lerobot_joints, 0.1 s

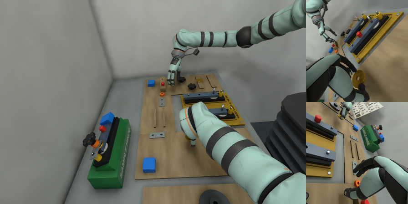R joints 21 54 -3 80 110 -89 -29, 478 -417 75, -1 1 -100, 61 79 0, 39, tips 13 13 105, 21 66 105, 6 65 106. L joints 65 21 -71 77 95 -56 -16, 454 -80 42, 4 0 -100, 0 100 0, 21, tips 14 -16 91, 14 -61 91, 5 -38 53. Torso joints 286. Base. Camera 528 300 501, 8 -79 -60, -99 -2 -11
{"right_j1.pos": 20.9, "right_j2.pos": 54.3, "right_j3.pos": -3.3, "right_j4.pos": 79.5, "right_j5.pos": 110.3, "right_j6.pos": -88.6, "right_j7.pos": -29.2, "right_grip.pos": 49, "right_thumb_x.pos": 13.1, "right_thumb_y.pos": 13.5, "right_thumb_z.pos": 104.7, "right_index_x.pos": 20.5, "right_index_y.pos": 65.5, "right_index_z.pos": 105.5, "right_middle_x.pos": 5.9, "right_middle_y.pos": 65.5, "right_middle_z.pos": 105.8, "left_j1.pos": 65.4, "left_j2.pos": 21.4, "left_j3.pos": -70.7, "left_j4.pos": 77.0, "left_j5.pos": 95.2, "left_j6.pos": -56.2, "left_j7.pos": -15.8, "left_grip.pos": 26, "left_thumb_x.pos": 13.8, "left_thumb_y.pos": -16.2, "left_thumb_z.pos": 90.7, "left_index_x.pos": 14.0, "left_index_y.pos": -61.5, "left_index_z.pos": 91.1, "left_middle_x.pos": 5.2, "left_middle_y.pos": -37.7, "left_middle_z.pos": 53.3, "t1.pos": 286.2, "forward.pos": 0.0, "left.pos": 0.0, "turn_left.pos": 0.0}

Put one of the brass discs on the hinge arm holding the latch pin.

{"right_j1.pos": 26.3, "right_j2.pos": 53.4, "right_j3.pos": -4.1, "right_j4.pos": 71.8, "right_j5.pos": 100.5, "right_j6.pos": -81.4, "right_j7.pos": -21.9, "right_grip.pos": 49, "right_thumb_x.pos": 13.0, "right_thumb_y.pos": 13.6, "right_thumb_z.pos": 104.7, "right_index_x.pos": 20.5, "right_index_y.pos": 65.6, "right_index_z.pos": 105.5, "right_middle_x.pos": 5.8, "right_middle_y.pos": 65.5, "right_middle_z.pos": 105.8, "left_j1.pos": 67.5, "left_j2.pos": 17.7, "left_j3.pos": -73.9, "left_j4.pos": 83.6, "left_j5.pos": 87.7, "left_j6.pos": -55.9, "left_j7.pos": -1.3, "left_grip.pos": 7, "left_thumb_x.pos": 14.1, "left_thumb_y.pos": -20.3, "left_thumb_z.pos": 89.2, "left_index_x.pos": 14.8, "left_index_y.pos": -56.4, "left_index_z.pos": 89.5, "left_middle_x.pos": 5.2, "left_middle_y.pos": -37.7, "left_middle_z.pos": 53.2, "t1.pos": 286.2, "forward.pos": -0.1, "left.pos": 0.0, "turn_left.pos": 0.0}
